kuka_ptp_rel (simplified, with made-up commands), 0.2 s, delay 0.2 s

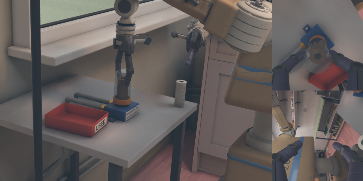R joints 82 51 -109 98 -5 59 -128, 327 -105 196, -33 94 -11, 15 -6 -99, 65, tips 0 -41 146, 0 40 147. L joints 109 -2 -117 66 -71 27 123, 459 97 124, 0 0 -100, -81 59 0, 46, tips 0 31 146, 0 -31 146. Torso joints 478. Base. Camera -257 1225 585, 48 -81 -35, -85 -53 6

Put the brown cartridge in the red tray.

R: PTP_REL {A1 -0.13, A2 -0.16, A3 -0.03, A4 -0.25, A5 0.04, A6 0.07, A7 -0.05}
R: GRIP(65.4)
L: PTP_REL {A1 -1.18, A2 0.23, A3 2.28, A4 -1.24, A5 -2.23, A6 -1.83, A7 8.64}
L: GRIP(30.8)
